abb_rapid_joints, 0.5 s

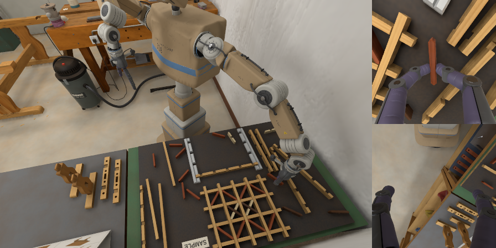R joints 132 -6 -110 89 -65 41 98, 346 -24 338, 0 0 -100, 0 100 0, 126, tips 0 -74 146, 0 74 147. L joints 48 87 -126 41 -17 45 84, 61 785 53, 0 0 -100, -100 -8 0, 3, tips 0 9 145, 0 -11 146. Torso joints 578. Base. Camera 562 733 881, -37 -48 -79, -76 65 -4
T_ROB_R: MoveAbsJ [131.6,-6.3,-110.4,89.3,-64.6,41.1,97.6], vmax, fine, tool0;
T_ROB_R: g_MoveTo 126.1;
T_ROB_R: Set_thumb [0.0,-74.4,146.1];
T_ROB_R: Set_index [0.0,73.6,146.7];
T_ROB_L: MoveAbsJ [48.0,86.9,-125.7,41.3,-16.8,45.1,84.3], vmax, fine, tool0;
T_ROB_L: g_MoveTo 2.9;
T_ROB_L: Set_thumb [0.0,8.8,144.8];
T_ROB_L: Set_index [0.0,-10.7,146.0];
Set_torso [578.1];
Set_base [0.0,0.0,0.0];

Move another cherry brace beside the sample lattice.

T_ROB_R: MoveAbsJ [131.6,-6.4,-110.4,89.2,-64.6,41.1,97.5], vmax, fine, tool0;
T_ROB_L: MoveAbsJ [40.0,84.7,-124.8,39.4,-6.7,45.8,92.8], vmax, fine, tool0;
T_ROB_L: g_MoveTo 0.0;
T_ROB_L: Set_thumb [0.0,-18.2,127.4];
T_ROB_L: Set_index [0.0,29.4,117.1];
Set_base [0.1,-0.1,0.0];
